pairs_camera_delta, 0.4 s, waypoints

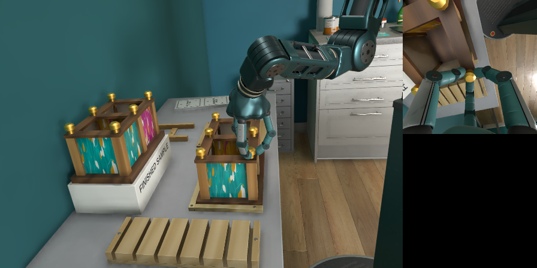R 118 39 799, 11 91 40, 51 30 -81, 18, tips 0 -18 151, 15 9 150, -15 9 151. Base. Camera 525, -11 -91 -40

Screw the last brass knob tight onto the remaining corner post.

position x=+0 y=-1 z=+0 rotation rx=-0.1 ry=-0.8 rz=-0.5 grip=-12 thumb thumb_x=+0 thumb_y=-1 thumb_z=+0 index index_x=+0 index_y=+0 index_z=+0 middle middle_x=+0 middle_y=+0 middle_z=+0
